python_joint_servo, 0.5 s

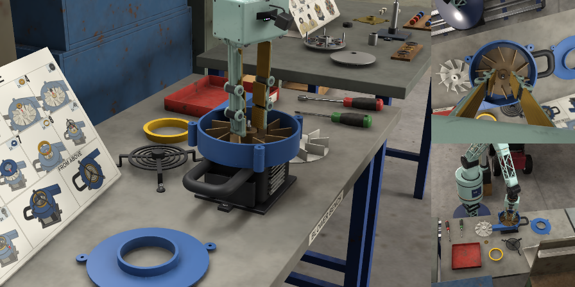R joints 3 33 113 0 35 -133, 721 -41 151, -1 0 -100, 76 64 -1, 44. Torso joints 104. Base. Camera 817 1106 603, -3 -92 -40, -100 3 0
arm.servo_j([0.058, 0.577, 1.964, -0.004, 0.608, -2.326])
arm.gripper.move(0.044)
torso.move(0.104)
base.move(0.000, 0.000, 0.000)

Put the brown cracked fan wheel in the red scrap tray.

arm.servo_j([0.057, 0.593, 1.979, -0.004, 0.571, -2.325])
